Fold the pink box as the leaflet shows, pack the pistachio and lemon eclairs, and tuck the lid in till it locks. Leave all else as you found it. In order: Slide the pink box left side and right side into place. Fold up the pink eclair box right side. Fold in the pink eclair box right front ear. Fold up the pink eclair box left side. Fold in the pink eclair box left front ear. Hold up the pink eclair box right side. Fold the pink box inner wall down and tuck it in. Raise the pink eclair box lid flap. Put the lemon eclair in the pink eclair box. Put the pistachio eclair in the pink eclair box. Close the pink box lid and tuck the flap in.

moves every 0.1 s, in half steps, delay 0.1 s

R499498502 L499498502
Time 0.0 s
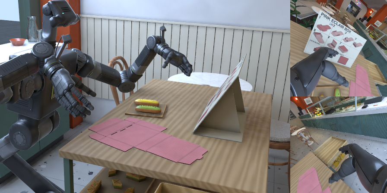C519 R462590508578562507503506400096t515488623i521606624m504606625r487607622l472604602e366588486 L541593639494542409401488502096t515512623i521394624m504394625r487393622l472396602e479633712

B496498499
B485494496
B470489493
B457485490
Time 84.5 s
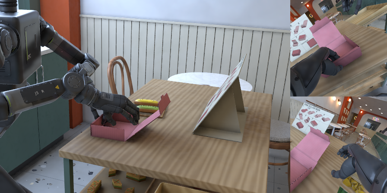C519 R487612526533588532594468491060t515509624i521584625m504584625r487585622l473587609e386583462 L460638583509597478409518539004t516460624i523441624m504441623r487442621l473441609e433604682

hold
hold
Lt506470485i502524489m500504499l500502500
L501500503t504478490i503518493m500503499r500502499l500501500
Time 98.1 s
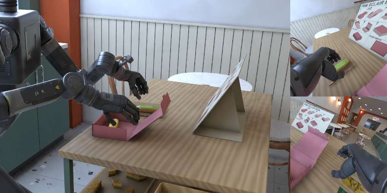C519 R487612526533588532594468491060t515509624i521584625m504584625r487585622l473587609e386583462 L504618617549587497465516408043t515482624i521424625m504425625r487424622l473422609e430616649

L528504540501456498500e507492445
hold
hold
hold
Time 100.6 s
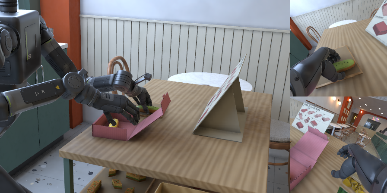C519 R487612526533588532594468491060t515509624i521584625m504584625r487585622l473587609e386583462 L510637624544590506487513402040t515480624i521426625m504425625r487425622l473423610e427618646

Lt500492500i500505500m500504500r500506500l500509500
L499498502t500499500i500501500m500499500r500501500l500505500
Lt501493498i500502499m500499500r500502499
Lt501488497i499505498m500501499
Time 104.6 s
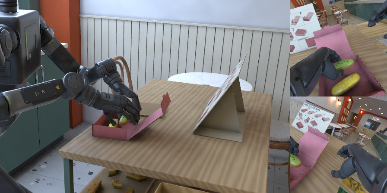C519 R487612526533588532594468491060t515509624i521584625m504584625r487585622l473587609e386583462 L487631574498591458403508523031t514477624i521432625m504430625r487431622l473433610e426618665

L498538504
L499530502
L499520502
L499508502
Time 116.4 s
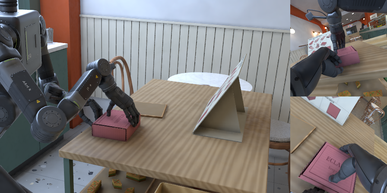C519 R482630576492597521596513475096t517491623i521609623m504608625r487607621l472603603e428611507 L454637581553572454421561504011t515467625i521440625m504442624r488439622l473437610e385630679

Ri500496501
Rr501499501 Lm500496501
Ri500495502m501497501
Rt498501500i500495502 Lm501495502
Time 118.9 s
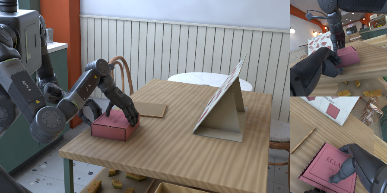C519 R482631576493598521596512474096t515489622i521605624m504606626r487607622l472603603e428611507 L453638581553572455421561504012t515467625i521440625m504441625r488439622l473437610e385630679

Lm499489503
Rm501498500 Lm499488503
hold
R495506502 L504496500t500502499i500498500m500486502r500498500l500497500
R502498501 L493488505t500508499i500492500m500479501r500492500l500492500
R510488498 L481472510t500513500i500487500m500477501r500487500l500488500
R518478496498498499500 L481450515t500516501i500484501m500472500r500489500l500484500
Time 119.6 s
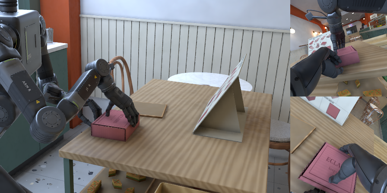C519 R482630576492598521596513475096t513491622i521601625m505604626r487607622l472603603e428610508 L451636582553572455421561504029t515474624i521432625m504428626r488431622l473430610e383629680

R523468494t500500501m499501500 L489434521i500489500m500474497r500489500
R523452494t502497501i500497501m499502500 L508428536502504501500m500484498l500494499e531484530
R519440490499500497500t502496500i501509498 L527434551506506501500m500506500e552470551
R505442469499498488500i501512498 L549446569511510501500m500515502
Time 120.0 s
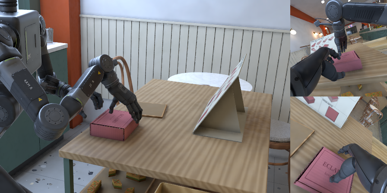C519 R486622574493598520596512475096t514489623i521595627m504606626r487607622l472603603e433607508 L452623588552572455421561506056t515485625i521421625m504407624r488421622l473419609e388627686

R493452444498496478500i501510498 L562456583512514502500m500514501
R481468417496494469500i500505499 L567462588512516502500
R475476403496492461500e419482384 L566462589512516502500
R471482394498492458500e393470373 L566464589512514502500
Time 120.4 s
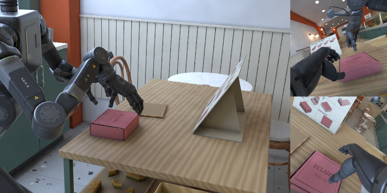C519 R485615563508598518597496478096t515488623i521605624m504606626r487607622l472603603e424604493 L463616603547576456421559518050t515485625i521421625m504420625r488420622l472418609e400610705

R471484394498492458500e377454373 L564466584512514502500
R471484394496492457500e364434377 L542476557
R473484402496492461500e369414396 L516488525
R480490435497494476500e413430433
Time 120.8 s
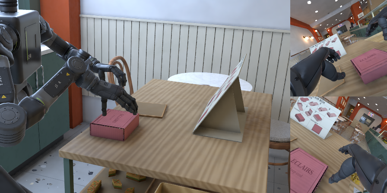C519 R481612542535592517593468484096t515488623i521604625m504606626r487607622l472603603e398592469 L473611617543580458422557528050t515485625i521421625m504420625r488420622l472418609e402594717

R492494473499498488500e462464473
L502502501502500501500
hold
hold
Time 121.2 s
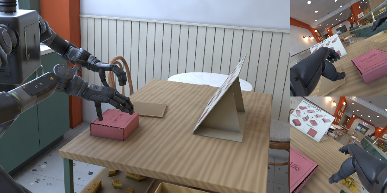C519 R479610536542589517590460485096t515488623i521604625m504606626r487607622l472603603e394587466 L473611617543580458422556528050t515485625i521421625m504420625r488420622l472418609e403594717

hold
hold
hold
R502500501 L503498499
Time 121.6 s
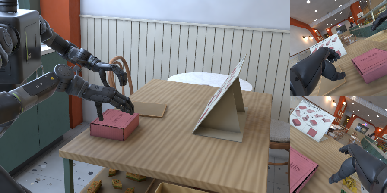C519 R479610536542589517591460485096t515488623i521604625m504606626r487607622l472603603e394587466 L473611617543580458422556528050t515485625i521421625m504420625r488420622l472418609e403594717

hold
hold
hold
R500500500
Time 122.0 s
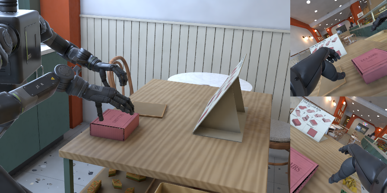C519 R479611536542589516591460485096t515488623i521604625m504606626r487607622l472603603e394588466 L473611617543580458422556528050t515485625i521421625m504420625r488420622l472418609e403594716

hold
hold
hold
hold
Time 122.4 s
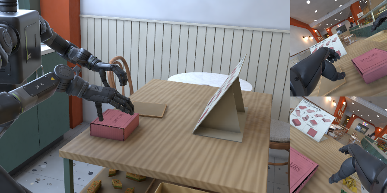C519 R479611536542589517591460485096t515488623i521604625m504606626r487607622l472603603e394588466 L473611617543580458422556528050t515485625i521421625m504420625r488420622l472418609e403594716

hold
hold
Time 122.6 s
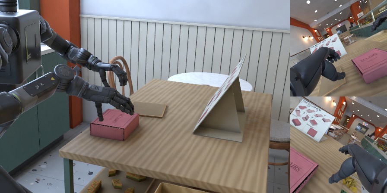C519 R479611536542589517591460485096t515488623i521604625m504606626r487607622l472603603e394587466 L473611617543580458422556528050t515485625i521421625m504420625r488420622l472418609e403594716

hold
hold
hold
hold
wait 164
done
